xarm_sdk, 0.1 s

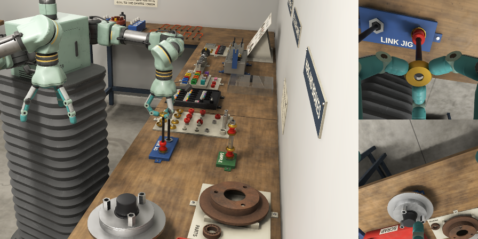R 383 -370 284, 1 0 -100, 55 84 0, 142, tips 0 -82 147, 71 41 147, -71 41 147. L 518 37 156, 0 0 -100, 85 -52 0, 28, tips 0 22 131, 19 -11 131, -19 -10 131. Base. Camera 1246 -1190 776, -43 81 -40, 87 49 3
right.set_servo_cartesian([382.9, -369.6, 283.8, 179.9, 0.3, 146.9])
right.set_gripper_position(850)
right.move_thumb(0.0, -81.8, 146.7)
right.move_index(70.7, 40.8, 146.7)
right.move_middle(-70.7, 40.8, 146.7)
left.set_servo_cartesian([518.5, 36.6, 155.5, 179.9, 0.1, 58.4])
left.set_gripper_position(166)
left.move_thumb(0.0, 22.3, 131.0)
left.move_index(18.8, -10.5, 130.5)
left.move_middle(-19.4, -10.0, 130.6)
base.move(0.0, 0.0, 0.0)

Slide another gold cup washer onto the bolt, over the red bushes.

right.set_servo_cartesian([382.9, -369.6, 283.5, 179.9, 0.3, 146.9])
left.set_servo_cartesian([518.6, 37.2, 124.3, 179.9, 0.1, 58.4])
left.set_gripper_position(78)
left.move_thumb(0.0, 12.0, 125.3)
left.move_index(5.2, -3.0, 121.6)
left.move_middle(-4.4, -1.4, 121.3)
